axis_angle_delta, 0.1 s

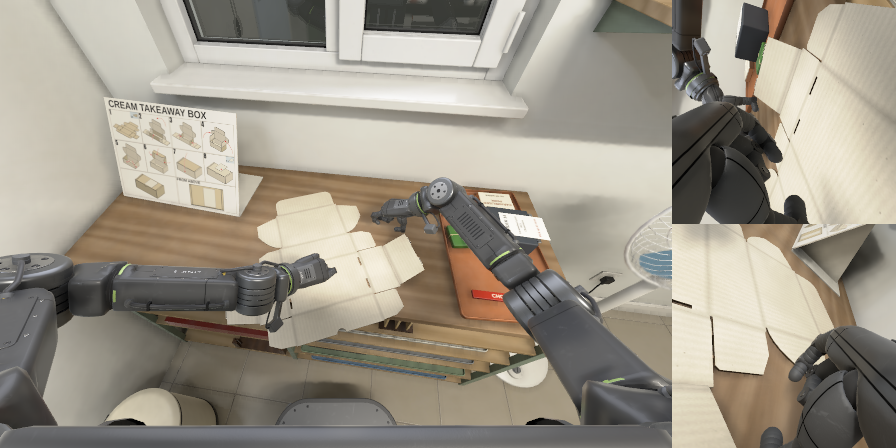R 590 -147 804, 4 10 -99, 36 93 10, 26, tips 12 13 91, 13 67 91, 6 37 62, -8 34 55, -18 33 50. L 426 49 833, 53 3 -85, -23 97 -11, 18, tips 14 -17 91, 14 -60 90, 5 -37 62, -8 -33 55, -18 -33 49. Base. Head 0 52. Camera 130 0 1403, 62 0 -78, 0 -100 0

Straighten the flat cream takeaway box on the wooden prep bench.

right position: -0.2 1.2 0.7; rotation: 0.31 0.04 0.95 1.6; gripper: 2.7; thumb: 0.0 0.0 0.0; index: 0.0 0.0 0.0; middle: 0.0 0.0 0.0; little: 0.0 0.0 0.0
left position: 2.3 3.3 0.9; rotation: -0.43 0.60 0.68 11.8; gripper: 2.6; thumb: -0.1 0.5 0.0; index: -0.1 -0.6 0.1; middle: 0.0 0.0 0.1; ring: 0.0 0.0 0.1; little: 0.0 0.0 0.1
base: 0.0 0.0 0.0
